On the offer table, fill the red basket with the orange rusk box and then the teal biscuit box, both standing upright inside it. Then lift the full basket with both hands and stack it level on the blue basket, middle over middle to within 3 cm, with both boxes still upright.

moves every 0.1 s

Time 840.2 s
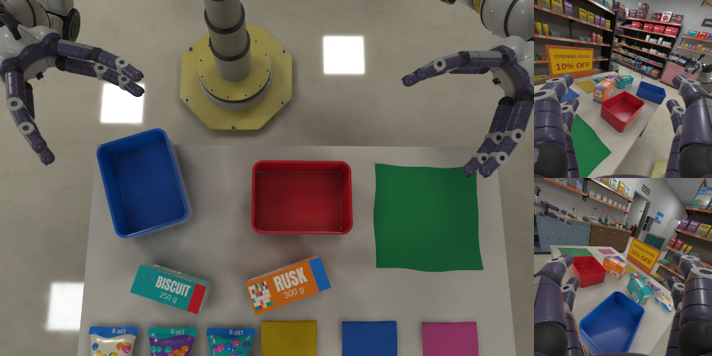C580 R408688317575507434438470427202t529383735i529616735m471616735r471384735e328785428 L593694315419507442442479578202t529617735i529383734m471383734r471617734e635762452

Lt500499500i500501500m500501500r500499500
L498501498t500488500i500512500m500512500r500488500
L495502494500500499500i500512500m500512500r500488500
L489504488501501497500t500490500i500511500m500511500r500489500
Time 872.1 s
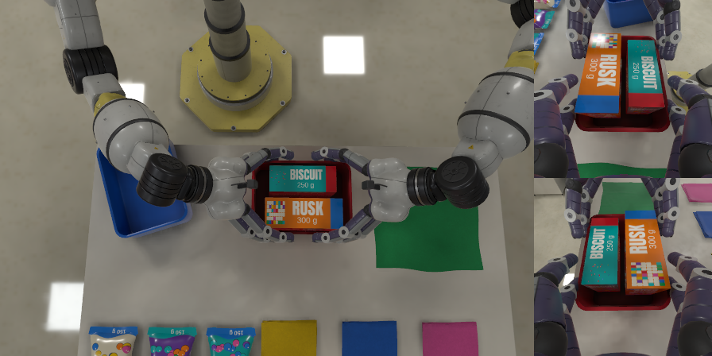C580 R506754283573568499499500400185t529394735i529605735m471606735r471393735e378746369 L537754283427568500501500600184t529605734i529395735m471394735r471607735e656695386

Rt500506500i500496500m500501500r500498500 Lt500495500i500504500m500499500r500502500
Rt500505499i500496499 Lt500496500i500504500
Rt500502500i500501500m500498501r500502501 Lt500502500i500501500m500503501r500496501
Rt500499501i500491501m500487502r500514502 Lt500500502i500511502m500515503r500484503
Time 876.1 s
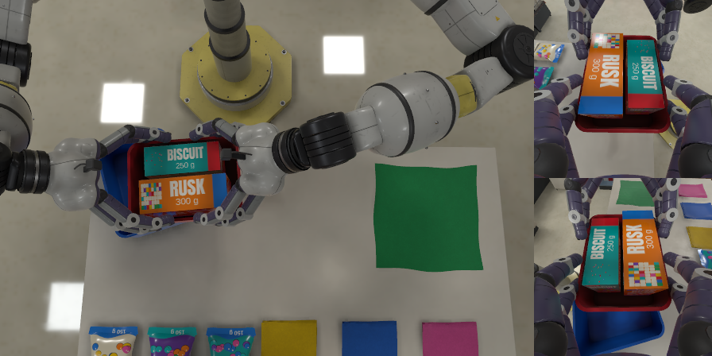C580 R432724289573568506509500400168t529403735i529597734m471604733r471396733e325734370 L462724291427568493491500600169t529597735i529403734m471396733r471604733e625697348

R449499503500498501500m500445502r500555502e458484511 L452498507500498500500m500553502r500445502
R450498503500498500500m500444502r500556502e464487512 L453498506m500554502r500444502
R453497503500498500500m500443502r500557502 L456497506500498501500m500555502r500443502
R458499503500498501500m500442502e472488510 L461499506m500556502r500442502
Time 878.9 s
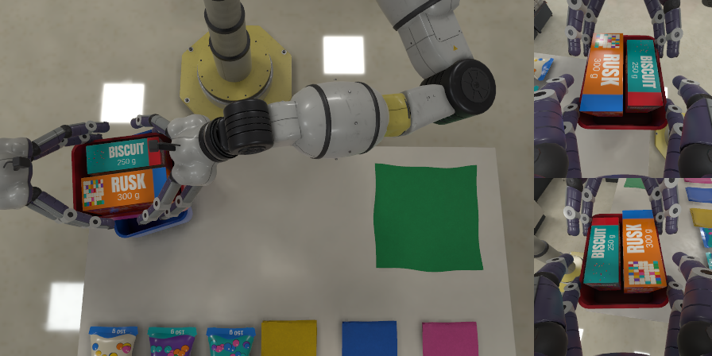C580 R397728291572569509513500401202t529383734i529617734m471606739r471394739e300727380 L429728295428569490487500599202t529617734i529384735m471394739r471606739e600700333

Rm500485503r500514503 Lm500515503r500485503
Rm500487503r500512503 Lm500512503r500487503
Rm500489502r500509502 Lm500510502r500489502
Rm500491502r500507502 Lm500508502r500491502
Rm500493501r500505501 Lm500506501r500493501
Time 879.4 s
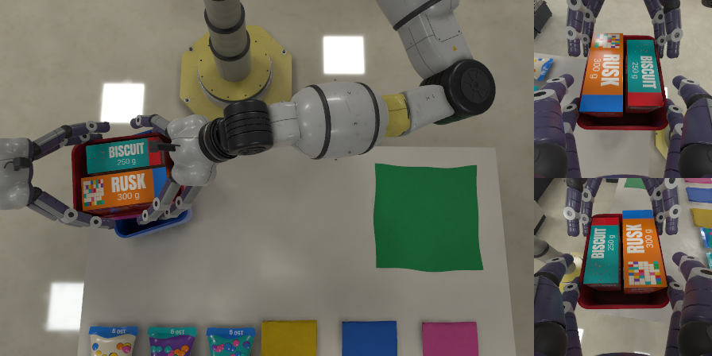C580 R397729291572568509513500401202t529383734i529617734m471606738r471394738e300727380 L429729295428569490487500599202t529617734i529384735m471394738r471606738e600700333

Rm500496501r500503501 Lm500503501r500496501
Rm500498501r500501500 Lm500501500r500498501
Rm500500501r500499500 Lm500499500r500500501
R502502500500500500500m500501500r500498499 Lm500498499r500501500
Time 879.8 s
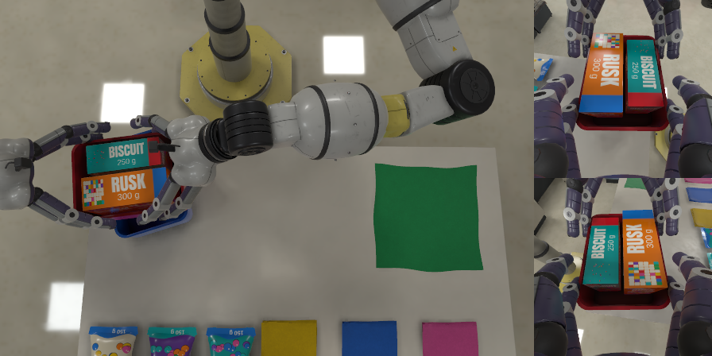C580 R398729291572568510513500401202t529383734i529617734m471608738r471393738e300727380 L429729295428568490487500599202t529617734i529384735m471393738r471608738e600700333

Rm500502500r500496499 Lm500496499r500502499
Rm500503499r500495498 Lm500495499r500503499
Rm500504498r500494498 Lm500494498r500504498
Rm500504498r500495498 Lm500495498r500506498
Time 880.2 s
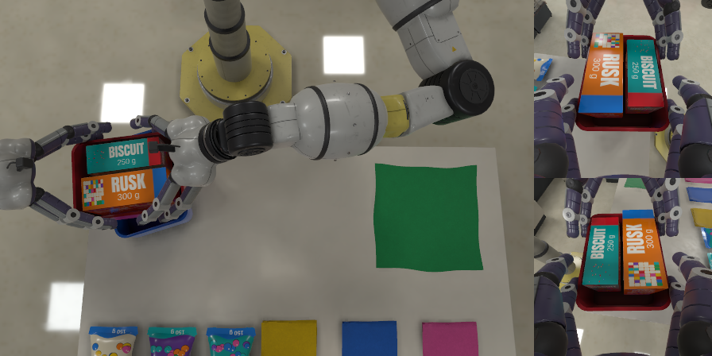C580 R398729291572568510513500401202t529383734i529617734m471611737r471387736e300727380 L429729295428568490487500599202t529617734i529384735m471387736r471611737e600701333

Rm500505498r500496499 Lr500505498
Lm500498499r500504499
Rm500503499
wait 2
R499497500 L501498500
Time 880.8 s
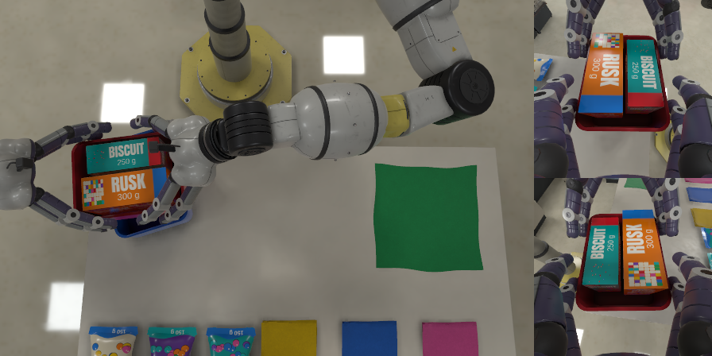C580 R398729291572568510513500401202t529383734i529617734m471616735r471383735e300727380 L429729295427568490487500599202t529617734i529384735m471384735r471617735e600701333

R497493500 L503493501
R495486499 L506485501
R492479499 L508478501
R488472499 L512471502e510483501
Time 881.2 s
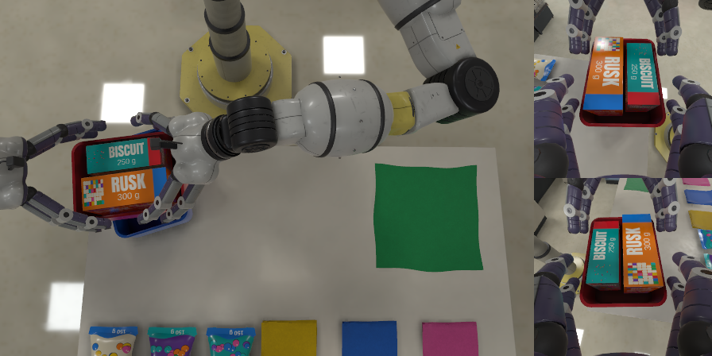C580 R396724291573568509513500401202t529383734i529617734m471617735r471383735e299724379 L431724295427568490487500599202t529617734i529384735m471384735r471617735e602698333

R485469500e492479495 L516467504e512480502
R481467501e483471499 L522466506
R476468502e481470501 L527468507
R471468504e481473504 L531470509
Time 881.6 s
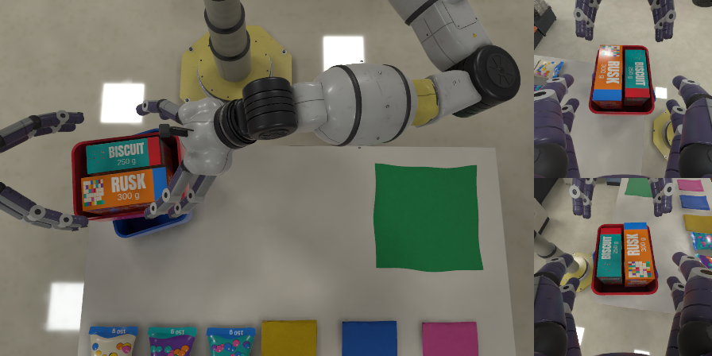C580 R388710291572568509513500401202t529383734i529617734m471617735r471383735e294714378 L440710298427568490486501599202t529617734i529384735m471384735r471617735e609690335

R468469505e477469507 L536470511
R469471505e480472507 L535472511
R472474505 L531476510
R478482503 L523482506
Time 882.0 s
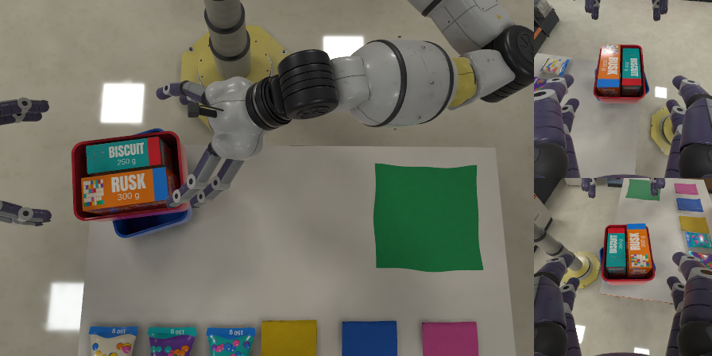C580 R375698293572568509513500401202t529383734i529617734m471617735r471383735e286703381 L455697302427568489486501599202t529617734i529384735m471384734r471617735e621685342

R486488502 L514489504
R494495501 L507495502
L502499500
hold
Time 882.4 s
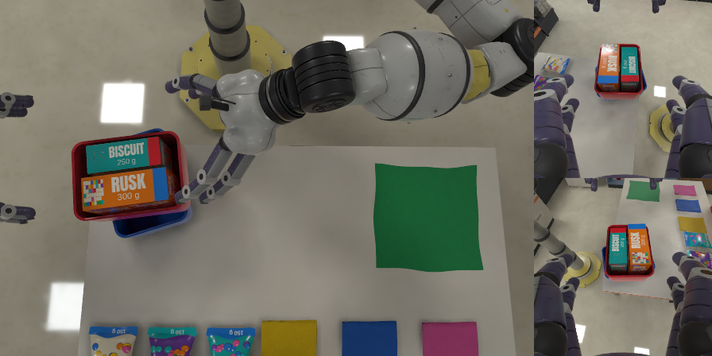C580 R371694294573568509513500401202t529383734i529617734m471617735r471383735e284701382 L459694304427568490487500599202t529617734i529384735m471384734r471617735e623683344

R500500500
hold
hold
hold
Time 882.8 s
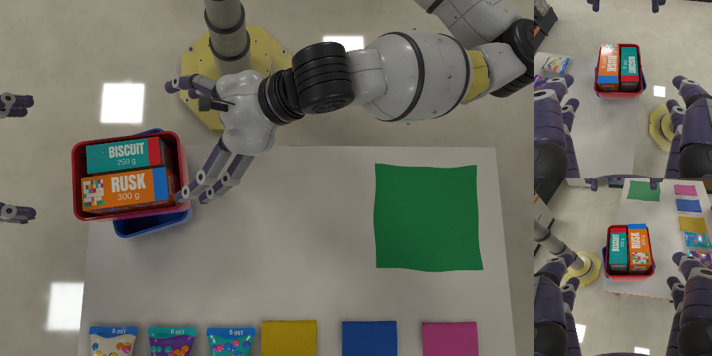C580 R371694294572568510513500401202t529383734i529617734m471617735r471383735e285701381 L458694304427568490487500599202t529617734i529384735m471384734r471617735e623683344

hold
hold
hold
hold
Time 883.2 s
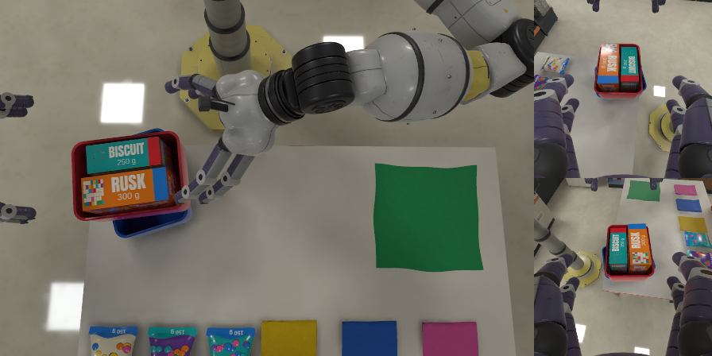C580 R371694294572568510513500401202t529383734i529617734m471617735r471383735e285701381 L458694304427568490487500599202t529617734i529384735m471384734r471617735e623683344

done
